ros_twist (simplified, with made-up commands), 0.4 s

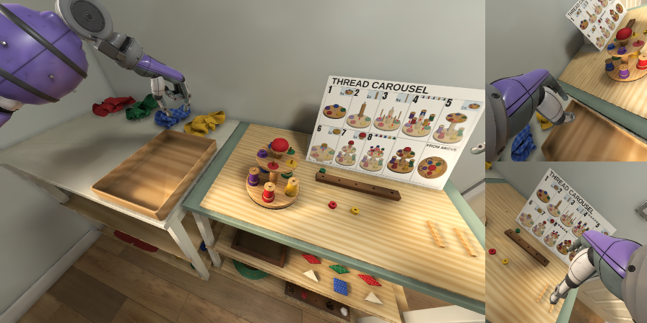R 534 -345 231, 0 0 -100, 99 17 0, 71, tips 15 -12 123, 15 104 124, 6 43 74, -10 40 66. L 535 344 231, 0 -1 -100, -86 51 0, 18, tips 15 -24 124, 15 -70 125, 6 -43 74, -10 -40 66. Base. Head 20 43. Camera 190 28 436, 69 24 -68, 33 -94 0

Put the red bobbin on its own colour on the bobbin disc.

right_twist: {linear: {x: -0.002, y: 0.030, z: -0.024}, angular: {x: 0.00, y: 0.00, z: -0.03}}
right_gripper: {position: 0.049}
right_thumb: {thumb_x: 0.000, thumb_y: 0.037, thumb_z: 0.002}
right_index: {index_x: -0.001, index_y: -0.041, index_z: 0.002}
right_middle: {middle_x: 0.000, middle_y: 0.000, middle_z: 0.000}
right_ring: {ring_x: 0.000, ring_y: 0.000, ring_z: 0.000}
left_twist: {linear: {x: 0.000, y: 0.000, z: 0.000}, angular: {x: 0.00, y: 0.00, z: 0.00}}
left_gripper: {position: 0.017}
left_thumb: {thumb_x: 0.000, thumb_y: 0.000, thumb_z: 0.000}
left_index: {index_x: 0.000, index_y: 0.000, index_z: 0.000}
left_middle: {middle_x: 0.000, middle_y: 0.000, middle_z: 0.000}
left_ring: {ring_x: 0.000, ring_y: 0.000, ring_z: 0.000}
cmd_vel: {linear: {x: 0.000, y: 0.000}, angular: {z: 0.000}}
head: {pan: 0.00, tilt: 0.00}
